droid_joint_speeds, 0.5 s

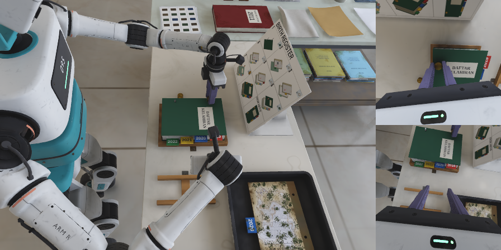R joints 54 46 -46 93 -92 85 -46, 509 -179 924, 7 50 -87, 99 -14 0, 60. L joints 66 9 -50 56 -131 103 36, 593 122 878, 1 0 -100, 4 -100 0, 25. Torso joints 371. Base. Camera 346 -534 1656, 14 56 -81, 98 -18 5

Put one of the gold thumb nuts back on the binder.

[0.00, 0.00, 0.00, 0.00, 0.00, 0.00, 0.00, 0.53, 0.00, 0.02, 0.00, 0.02, 0.00, 0.00, 0.00, 0.85, 0.000, 0.000, 0.000, 0.000]
